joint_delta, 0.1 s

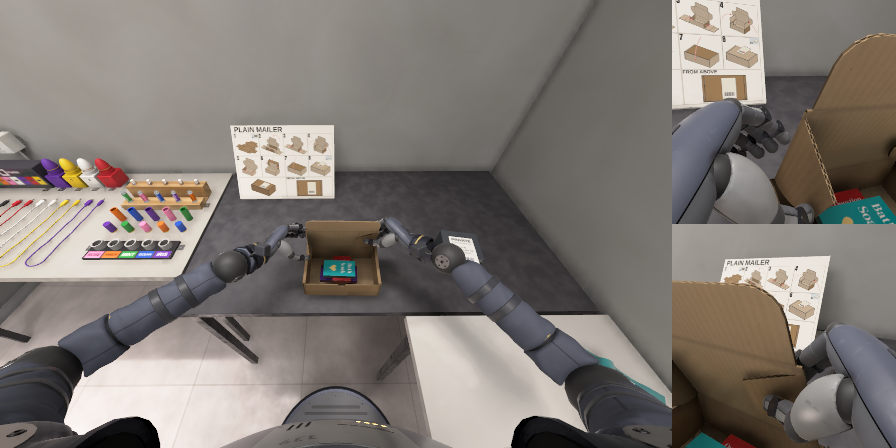R joints 17 41 -34 105 68 -22 18, 541 -92 154, 16 75 -64, 91 14 39, 1, tips 20 38 123, 19 54 126, 5 52 125, -14 49 123, -27 49 110. L joints 25 48 -52 108 26 -20 75, 532 89 132, 17 -74 -65, -97 -1 -24, 61, tips 15 -8 124, 21 -84 126, 4 -84 126, -13 -85 122, -27 -87 109. Torso joints 812. Base. Head 0 48. Camera 128 0 672, 67 0 -74, 0 -100 0

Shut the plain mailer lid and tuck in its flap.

R476517473504517568454499t500528486i501480490m500491496r502493497l500501500 L434477545496426533498499t501499500i500501500m501501500l500500500 T501 B500500500
